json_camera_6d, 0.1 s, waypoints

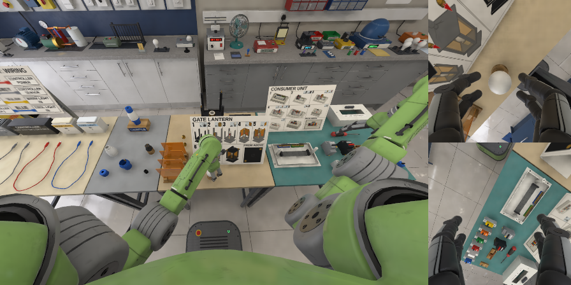R 588 1 582, 0 56 83, -55 -70 46, 126, tips 18 -74 147, 18 74 147, -18 74 147, -18 -74 147. L -17 154 769, 0 56 83, 60 67 -45, 65, tips 18 40 147, 18 -41 147, -18 -41 146, -18 40 147. Base. Head -2 56. Camera 801, 0 -56 -83
{"right": {"position": [0.588, 0.001, 0.582], "rotation": [-0.836, 0.456, -0.306, -0.549, -0.696, 0.463], "gripper": 0.126, "thumb": [0.018, -0.074, 0.147], "index": [0.018, 0.074, 0.147], "middle": [-0.018, 0.074, 0.147], "ring": [-0.018, -0.074, 0.147]}, "left": {"position": [-0.017, 0.154, 0.769], "rotation": [0.802, -0.495, 0.335, 0.598, 0.665, -0.447], "gripper": 0.065, "thumb": [0.018, 0.040, 0.147], "index": [0.018, -0.041, 0.147], "middle": [-0.018, -0.041, 0.146], "ring": [-0.018, 0.040, 0.147]}, "base": [0.000, 0.000, 0.000], "head": [-0.042, 0.980]}

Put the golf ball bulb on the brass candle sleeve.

{"right": {"position": [0.588, 0.001, 0.581], "rotation": [-0.836, 0.456, -0.306, -0.549, -0.696, 0.463], "gripper": 0.126, "thumb": [0.018, -0.074, 0.147], "index": [0.018, 0.074, 0.147], "middle": [-0.018, 0.074, 0.147], "ring": [-0.018, -0.074, 0.147]}, "left": {"position": [-0.017, 0.161, 0.779], "rotation": [0.802, -0.496, 0.332, 0.597, 0.667, -0.446], "gripper": 0.065, "thumb": [0.018, 0.040, 0.147], "index": [0.018, -0.040, 0.147], "middle": [-0.018, -0.041, 0.146], "ring": [-0.018, 0.040, 0.147]}, "base": [0.000, 0.000, 0.000], "head": [-0.037, 0.972]}
